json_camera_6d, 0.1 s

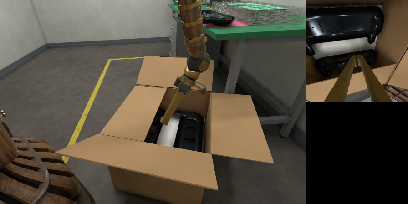R 62 88 873, -40 80 45, -20 40 -89, 0. Camera 941, -4 -84 -55
{"arm": {"position": [0.062, 0.088, 0.873], "rotation": [0.894, 0.447, -0.002, -0.204, 0.402, -0.893], "gripper": 0.000}}

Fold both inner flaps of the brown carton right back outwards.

{"arm": {"position": [0.048, 0.096, 0.883], "rotation": [0.885, 0.465, 0.014, -0.200, 0.407, -0.891], "gripper": 0.000}}
